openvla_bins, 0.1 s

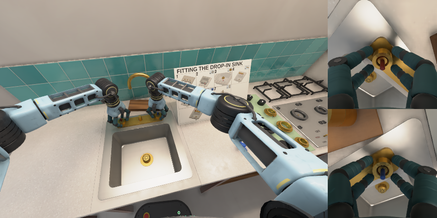R -34 32 679, 0 66 75, 96 22 -19, 30, tips 18 -23 131, 19 23 131, -19 23 131, -19 -23 131. L -229 63 650, 0 66 75, 50 -65 57, 30, tips 19 23 131, 19 -23 131, -19 -23 131, -19 23 131. Base. Head -5 48. Camera 1443, 0 -66 -75

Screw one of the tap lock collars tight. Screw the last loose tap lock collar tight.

128 128 128 128 127 127 46 128 128 128 128 128 128 128 128 128 128 128 128 128 128 128 128 127 127 43 128 128 128 128 128 128 128 128 128 128 128 128 128 128 128 128 128
